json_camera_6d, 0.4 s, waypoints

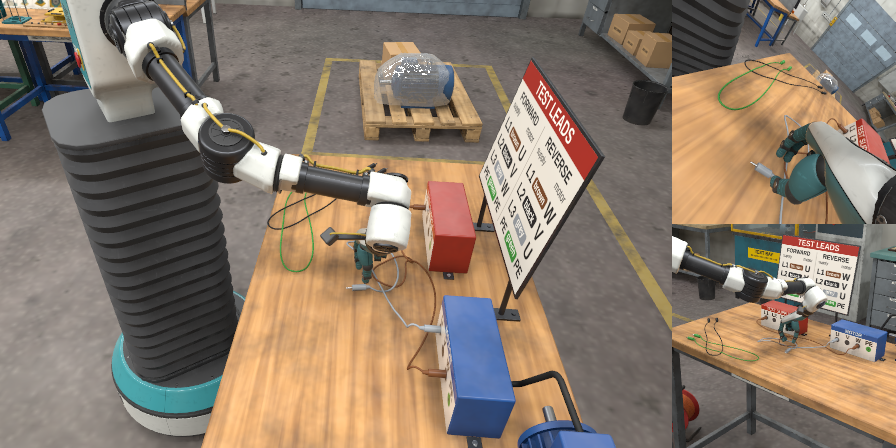R 60 100 1063, -3 79 61, -10 -61 79, 27, tips 15 26 125, 23 67 125, 7 68 125, -10 40 66, -21 39 60. Base. Camera 780, 2 -79 -61
{"arm": {"position": [0.060, 0.100, 1.063], "rotation": [-0.995, 0.040, -0.096, -0.100, -0.611, 0.785], "gripper": 0.027, "thumb": [0.015, 0.026, 0.125], "index": [0.023, 0.067, 0.125], "middle": [0.007, 0.068, 0.125], "ring": [-0.010, 0.040, 0.066], "little": [-0.021, 0.039, 0.060]}, "base": [0.000, 0.000, 0.000]}

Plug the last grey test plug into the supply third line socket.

{"arm": {"position": [0.056, 0.134, 1.087], "rotation": [-0.994, 0.050, -0.098, -0.108, -0.604, 0.789], "gripper": 0.027, "thumb": [0.015, 0.025, 0.125], "index": [0.023, 0.068, 0.125], "middle": [0.007, 0.067, 0.125], "ring": [-0.010, 0.041, 0.066], "little": [-0.021, 0.039, 0.059]}, "base": [0.000, 0.000, 0.000]}
